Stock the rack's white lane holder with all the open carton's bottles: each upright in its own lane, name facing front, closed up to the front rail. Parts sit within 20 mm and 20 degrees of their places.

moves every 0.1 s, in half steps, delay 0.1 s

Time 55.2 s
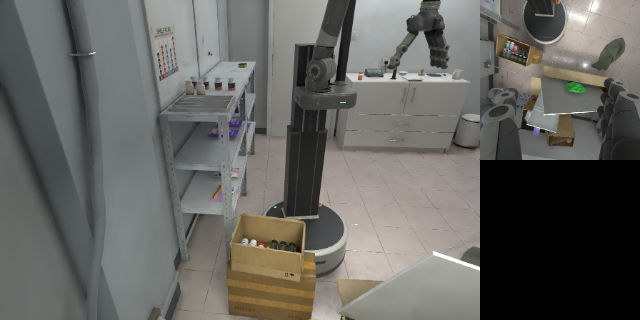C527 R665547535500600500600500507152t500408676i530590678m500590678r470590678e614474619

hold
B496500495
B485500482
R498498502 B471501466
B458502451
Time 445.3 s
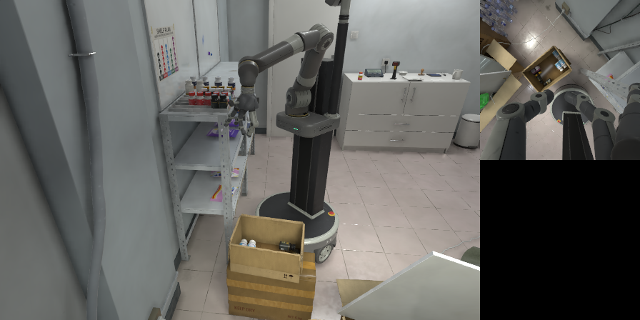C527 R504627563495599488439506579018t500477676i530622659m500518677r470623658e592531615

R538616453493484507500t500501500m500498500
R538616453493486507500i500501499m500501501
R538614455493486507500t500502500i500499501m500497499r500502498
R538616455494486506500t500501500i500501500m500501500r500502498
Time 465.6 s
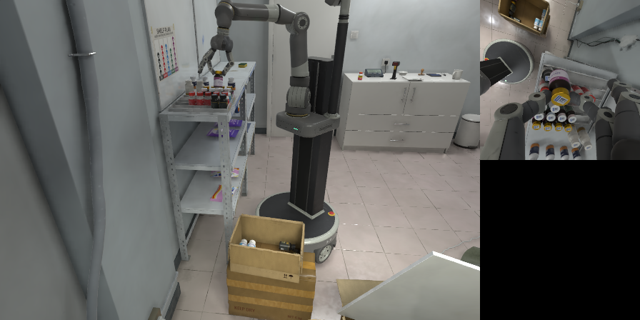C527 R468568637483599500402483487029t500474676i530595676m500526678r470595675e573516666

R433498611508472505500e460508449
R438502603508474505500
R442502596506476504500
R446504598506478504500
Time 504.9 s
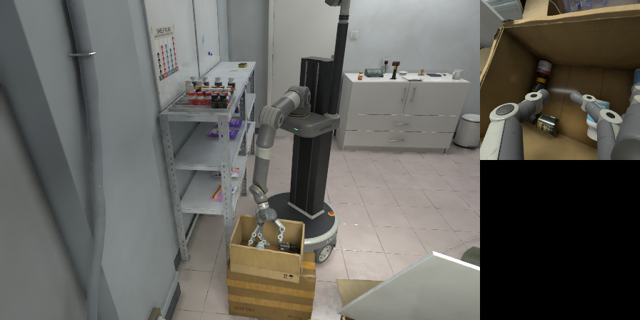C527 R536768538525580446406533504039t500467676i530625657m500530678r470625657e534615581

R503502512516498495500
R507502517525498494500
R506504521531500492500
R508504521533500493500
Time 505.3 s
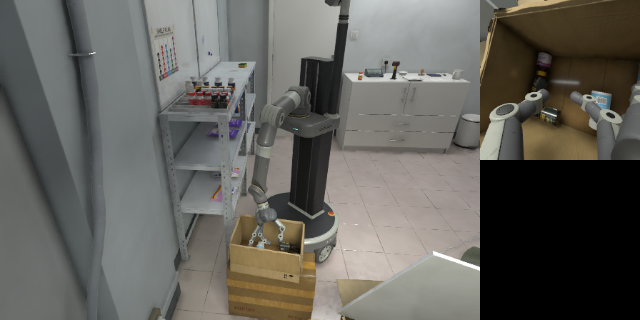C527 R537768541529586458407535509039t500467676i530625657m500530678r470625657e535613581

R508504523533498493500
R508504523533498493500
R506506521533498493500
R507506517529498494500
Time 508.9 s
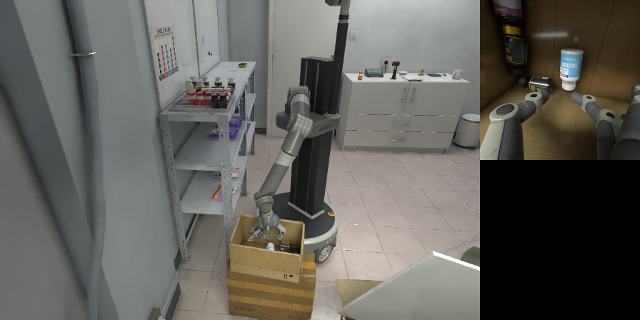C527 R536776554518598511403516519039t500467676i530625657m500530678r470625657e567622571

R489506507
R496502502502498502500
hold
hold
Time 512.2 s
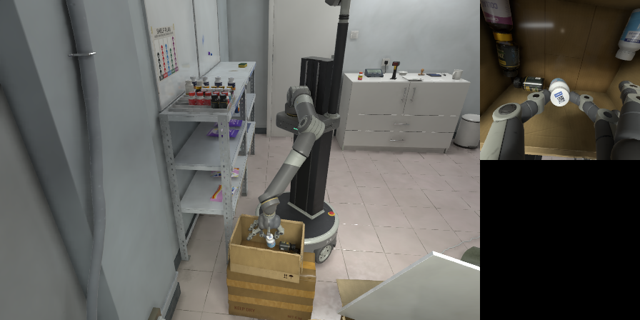C527 R532766548505598521402501518030t500472676i530611668m500525678r470611667e580624570

R500400496488500503500
R502398500484500505500
R500398502482500505500
R502404504484500503500
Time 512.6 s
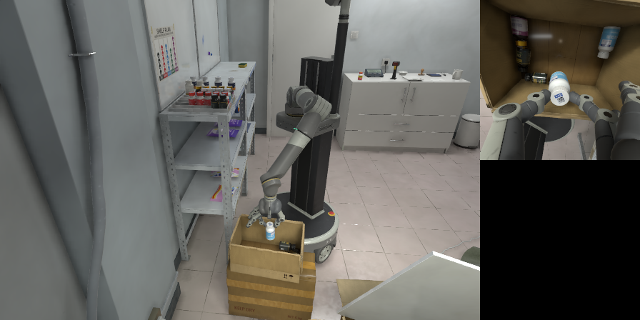C527 R532744547502600510402500518030t500472676i530611668m500525678r470611667e585601570

R500422504488500503500
R500444502490500501500
R500470500e503472510
hold
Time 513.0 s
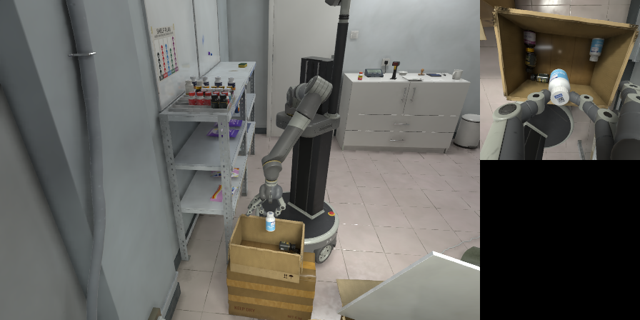C527 R532728548500600499402500518030t500472676i530611668m500525678r470611667e585581574

hold
hold
hold
hold
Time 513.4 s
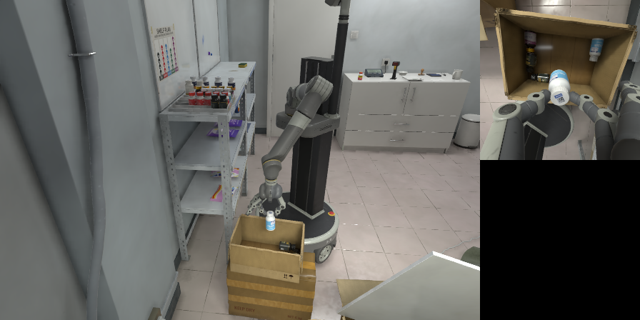C527 R532728548500600500402500518030t500472676i530611668m500525678r470611667e585580575

hold
hold
hold
hold
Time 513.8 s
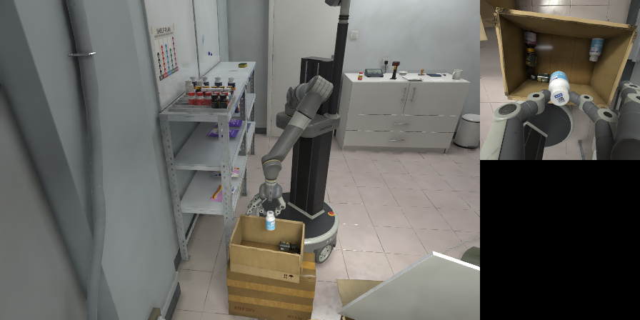C527 R532728548500600500402500518030t500472676i530611668m500525678r470611667e585581575

hold
hold
hold
hold
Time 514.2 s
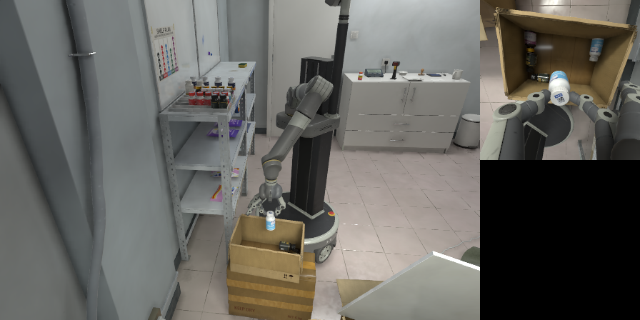C527 R532728548500600500402500518030t500472676i530611668m500525678r470611667e585581575

hold
hold
R496478506500496500500t500505499m500493498
R491454511498494502500t500508498i500496503m500488496r500496503
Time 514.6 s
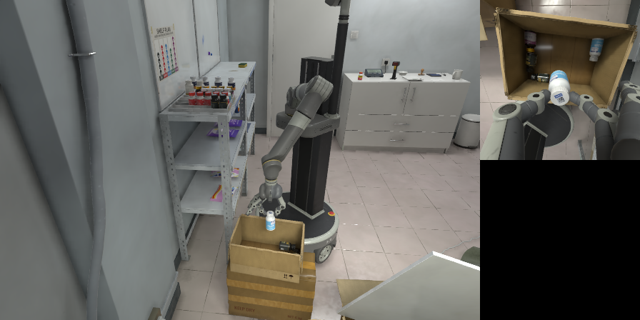C527 R532728548500600500402500518030t500472676i530611668m500525678r470611667e585581575

R485432517498492502500i500492505m500487496r500493505
R480418522500490502500t500508498i500492505r500492505
R476406526500488502500i500493504r500492504
R476398528498486500500i500494503r500494503e502424544
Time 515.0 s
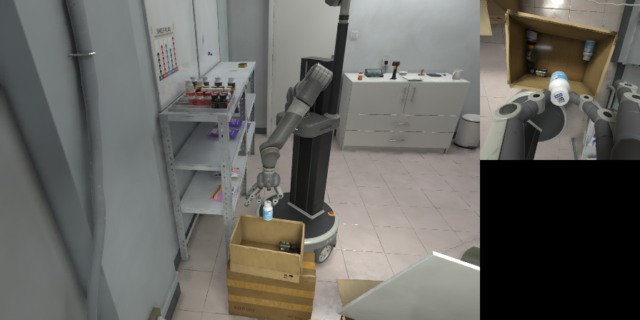C527 R528712552499600498401499511029t500472676i530604672m500525678r470604672e585569580

R476396528498486500500r500494503e504426548
R476396528500486502500i500496502r500495503
R476396528502486502500i500496502r500496502
R476396528500486502500
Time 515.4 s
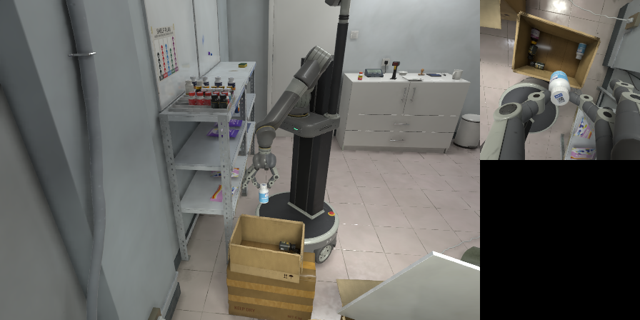C527 R523689558497600496400497500029t500472676i530598675m500525678r470597676e586551591

R476396526500486502500
R476396528500488502500
R474394528502488502500
R476394528502486500500e503454564
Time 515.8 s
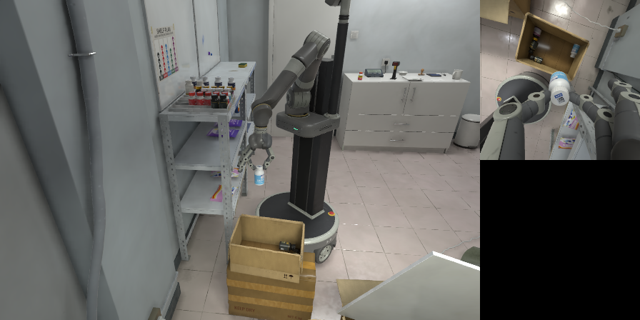C527 R518667564496600494401496490029t500472676i530596676m500525678r470595676e586537606

R476396526500486500500e501456566
R476396526500486502500
R474394528502486502500
R476394528502486502500
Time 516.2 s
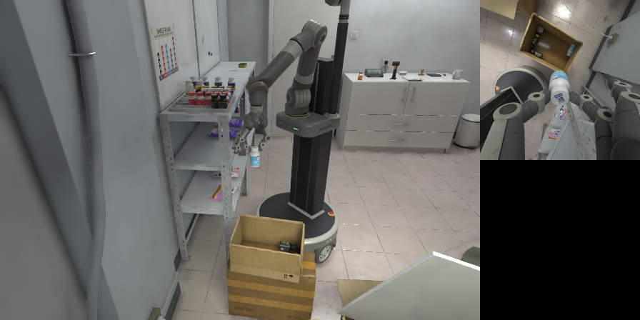C527 R513644570495600493402494480029t500472676i530596676m500525678r470595676e586526622

R476394528500486502500
R476394528500486502500
R474396530502488502500e480480575
R471398534502488502500e474484576
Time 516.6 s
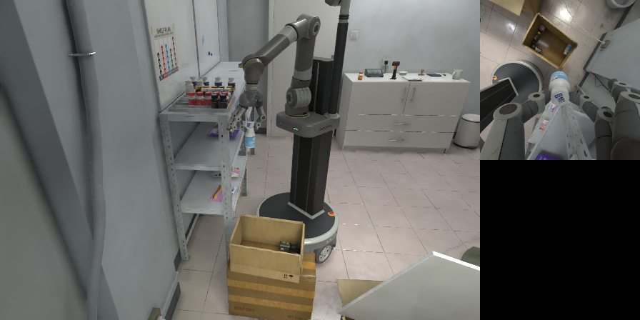C527 R508621576494599491405492469029t500473676i530596676m500525678r470595676e582519641

R467400539502486504500e463488581
R460404547500486504500
R458410553500486502500
R453416556502486502500
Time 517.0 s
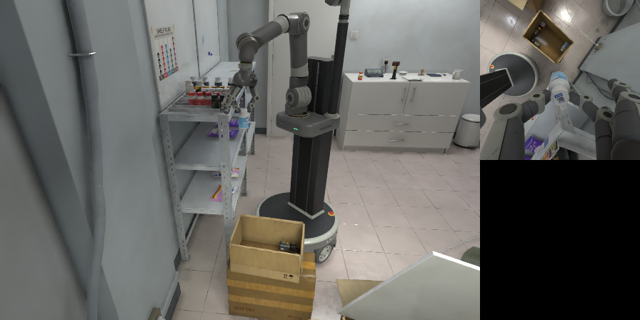C527 R500600585492599490409489460029t500473676i530596676m500525678r470595676e573516661

R451420558502486502500
R449424562502486502500e499502518
R444430568500488502500e510500499
R442436568500488504500e513498483
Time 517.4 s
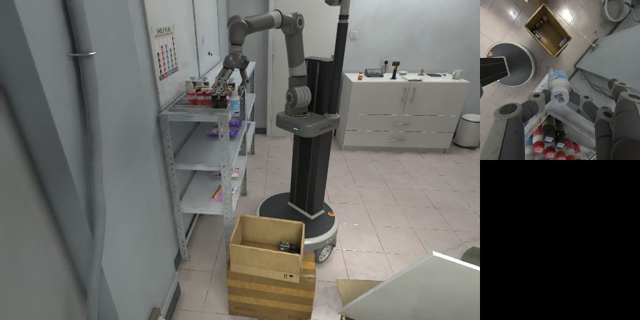C527 R490585597492599489414487451029t500473676i530596676m500525678r470595676e568517672

R445448564502488504500e512496471
R447460560502488502500e517496443
R451468556502490502500e523498412
R456474549502492504500e518504405
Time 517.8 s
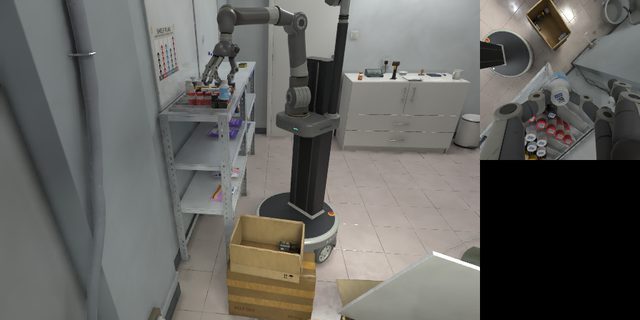C527 R477573613491599487419485443029t500472676i530596676m500525678r470595676e571516666

R456482551502492502500e499508418
R456486549500492502500e483510440
R454492554500492502500
R453494556500492504500
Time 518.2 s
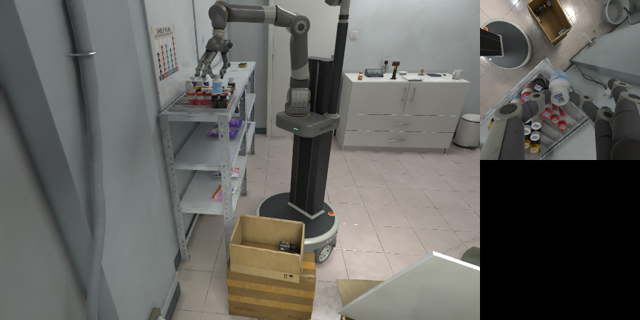C527 R467569623490599487424484438029t500472676i530596676m500525678r470595676e571517650

R449496558500492504500
R447496562500490504500
R445496566500490504500
R442496570500490504500
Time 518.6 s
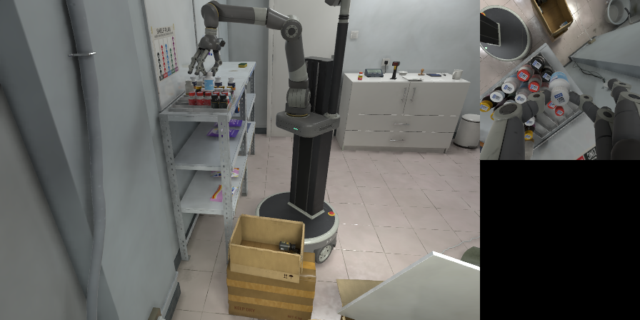C527 R456568636489598485429482432029t500472676i530596676m500525678r470595676e562520643

R440498573500490504500
R440498577500488504500e426526500
R439498579500488504500
R442502578500490504500
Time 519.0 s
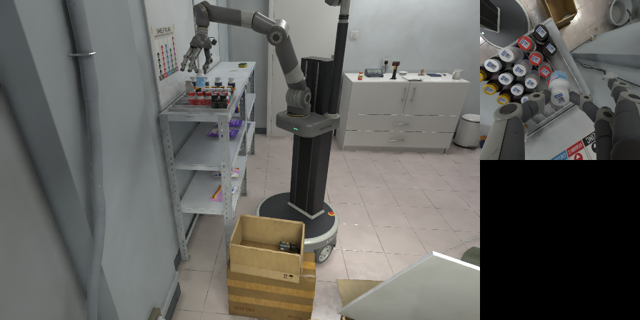C527 R443568653488598484435480426029t500472676i530596676m500525678r470595676e546525642

R446506576500494504500
R452508570500496504500
R462508553
R475508538502498502500
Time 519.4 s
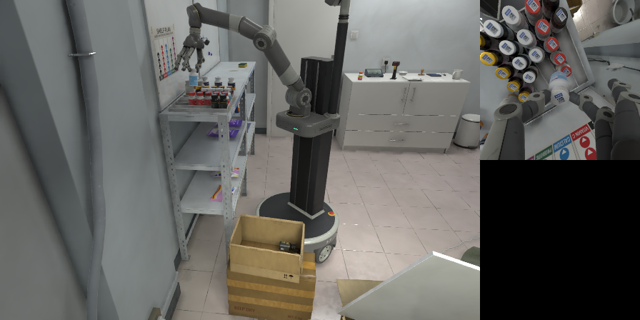C527 R431569669488598483440479423029t500472676i530596676m500525678r470595676e530532649

R488504519
hold
hold
hold
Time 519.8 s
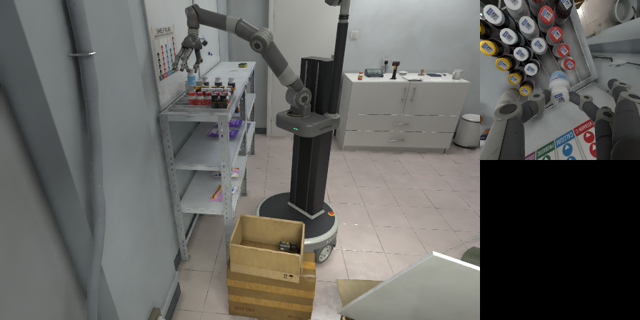C527 R429570672487598484440479422029t500472676i530596676m500525678r470595676e526534652

hold
hold
hold
hold
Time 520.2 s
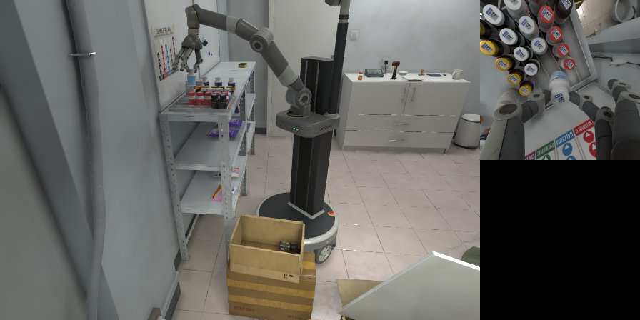C527 R429570672487598484440479423029t500472676i530596676m500525678r470595676e526534652

hold
R500522500498500500500e499504490
R500548500498500498500e501504482
R500562498
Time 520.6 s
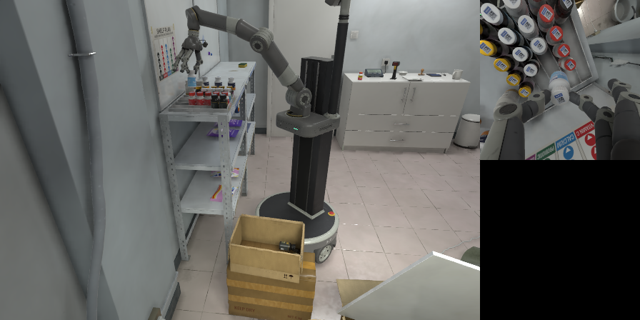C527 R429573672487598483440479423029t500472676i530596676m500525678r470595676e526534651

R500564500
R502558500
R502550502
R500536500
